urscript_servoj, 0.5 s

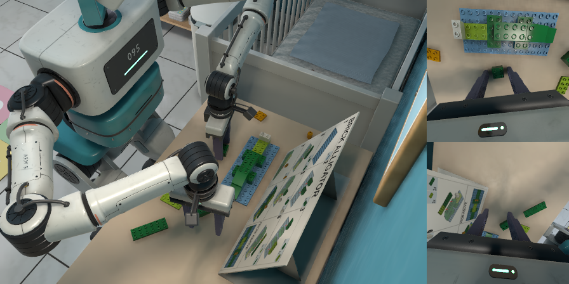R joints 99 49 -94 103 -84 92 -46, 460 -230 118, 0 0 -100, -98 -18 0, 54. L joints 103 20 -113 114 94 -68 100, 357 51 21, 0 0 -100, 16 -99 0, 54. Torso joints 247. Base. Camera 699 -569 977, -31 52 -79, 88 47 -4
servoj([1.7306, 0.8467, -1.6363, 1.7917, -1.4593, 1.6025, -0.8089]) # right
rq_move(147) # right
servoj([1.7921, 0.3501, -1.9734, 1.9915, 1.6385, -1.1928, 1.7497]) # left
rq_move(147) # left
set_torso([0.247])
set_base([0.000, 0.000, 0.0000])

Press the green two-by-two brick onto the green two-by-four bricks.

servoj([1.7900, 0.3509, -1.9756, 1.9929, 1.6344, -1.1901, 1.7517]) # left
rq_move(226) # left
set_base([0.000, 0.000, 0.0002])
